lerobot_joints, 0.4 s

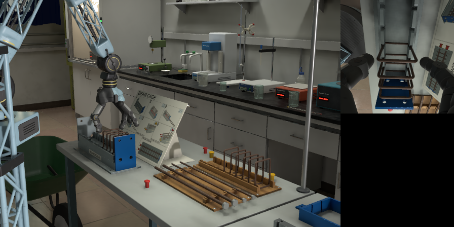R joints 29 26 -7 126 12 27 1, 488 -286 155, 4 2 -100, 68 -73 1, 82, tips 0 -54 176, 30 111 168, 0 52 178, -30 110 168. Torso joints 608. Base. Camera -1214 -828 621, 96 16 -23, 16 -99 0
{"j1.pos": 29.1, "j2.pos": 26.1, "j3.pos": -7.0, "j4.pos": 126.4, "j5.pos": 12.2, "j6.pos": 27.1, "j7.pos": 0.8, "grip.pos": 54, "thumb_x.pos": 0.0, "thumb_y.pos": -53.8, "thumb_z.pos": 175.9, "index_x.pos": 30.3, "index_y.pos": 110.6, "index_z.pos": 168.0, "middle_x.pos": 0.0, "middle_y.pos": 51.6, "middle_z.pos": 178.2, "ring_x.pos": -30.3, "ring_y.pos": 109.8, "ring_z.pos": 168.0, "t1.pos": 608.0, "forward.pos": 0.0, "left.pos": 0.0, "turn_left.pos": 0.0}

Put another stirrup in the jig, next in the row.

{"j1.pos": 31.9, "j2.pos": 20.7, "j3.pos": -10.1, "j4.pos": 120.2, "j5.pos": 9.1, "j6.pos": 39.2, "j7.pos": -1.5, "grip.pos": 59, "thumb_x.pos": 0.0, "thumb_y.pos": -58.1, "thumb_z.pos": 175.9, "index_x.pos": 30.3, "index_y.pos": 123.4, "index_z.pos": 158.0, "middle_x.pos": 0.0, "middle_y.pos": 55.4, "middle_z.pos": 178.2, "ring_x.pos": -30.3, "ring_y.pos": 123.5, "ring_z.pos": 158.0, "t1.pos": 607.9, "forward.pos": 0.0, "left.pos": 0.0, "turn_left.pos": 0.0}
